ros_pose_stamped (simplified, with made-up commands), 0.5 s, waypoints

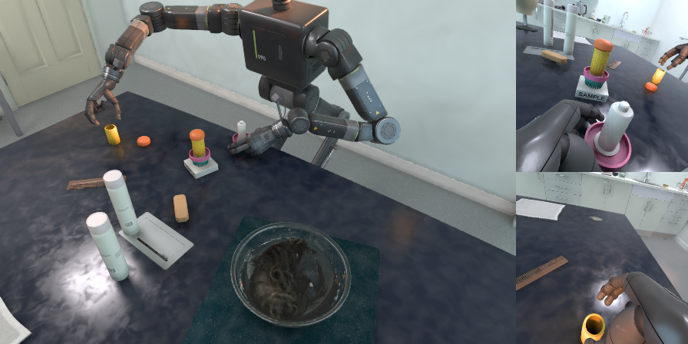R 621 -318 94, 15 40 -91, 94 -35 0, 56, tips 15 11 124, 24 82 125, 6 82 126, -10 40 66, -21 39 59. L 346 64 20, 2 -79 -61, -100 0 -3, 87, tips 15 4 124, 24 -97 126, 6 -97 125, -10 -40 66, -21 -39 59. Base. Camera 1103 758 765, -59 -48 -65, -64 77 1
right_pose: {position: {x: 0.6206, y: -0.3179, z: 0.0945}, orientation: {x: -0.803, y: -0.554, z: -0.178, w: 0.125}}
right_gripper: {position: 0.0560}
right_thumb: {thumb_x: 0.0150, thumb_y: 0.0111, thumb_z: 0.1242}
right_index: {index_x: 0.0240, index_y: 0.0821, index_z: 0.1252}
right_middle: {middle_x: 0.0060, middle_y: 0.0822, middle_z: 0.1255}
right_ring: {ring_x: -0.0096, ring_y: 0.0404, ring_z: 0.0659}
right_little: {little_x: -0.0214, little_y: 0.0390, little_z: 0.0594}
left_pose: {position: {x: 0.3462, y: 0.0640, z: 0.0204}, orientation: {x: 0.631, y: -0.640, z: 0.320, w: 0.300}}
left_gripper: {position: 0.0865}
left_thumb: {thumb_x: 0.0147, thumb_y: 0.0041, thumb_z: 0.1243}
left_index: {index_x: 0.0237, index_y: -0.0974, index_z: 0.1256}
left_middle: {middle_x: 0.0063, middle_y: -0.0975, middle_z: 0.1251}
left_ring: {ring_x: -0.0096, ring_y: -0.0401, ring_z: 0.0655}
left_little: {little_x: -0.0209, little_y: -0.0390, little_z: 0.0595}
base: {forward: 0.0000, left: 0.0000, turn_left: 0.000}

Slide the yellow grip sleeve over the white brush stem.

right_pose: {position: {x: 0.6210, y: -0.3160, z: 0.0927}, orientation: {x: -0.804, y: -0.554, z: -0.178, w: 0.123}}
right_gripper: {position: 0.0562}
right_thumb: {thumb_x: 0.0150, thumb_y: 0.0105, thumb_z: 0.1244}
right_index: {index_x: 0.0240, index_y: 0.0828, index_z: 0.1252}
right_middle: {middle_x: 0.0060, middle_y: 0.0828, middle_z: 0.1252}
right_ring: {ring_x: -0.0097, ring_y: 0.0405, ring_z: 0.0652}
right_little: {little_x: -0.0208, little_y: 0.0388, little_z: 0.0591}
left_pose: {position: {x: 0.3468, y: 0.0649, z: 0.0195}, orientation: {x: 0.631, y: -0.640, z: 0.320, w: 0.300}}
left_gripper: {position: 0.0862}
left_thumb: {thumb_x: 0.0148, thumb_y: 0.0040, thumb_z: 0.1243}
left_index: {index_x: 0.0240, index_y: -0.0979, index_z: 0.1255}
left_middle: {middle_x: 0.0062, middle_y: -0.0973, middle_z: 0.1250}
left_ring: {ring_x: -0.0097, ring_y: -0.0401, ring_z: 0.0657}
left_little: {little_x: -0.0208, little_y: -0.0397, little_z: 0.0586}
base: {forward: 0.0000, left: 0.0001, turn_left: 0.000}
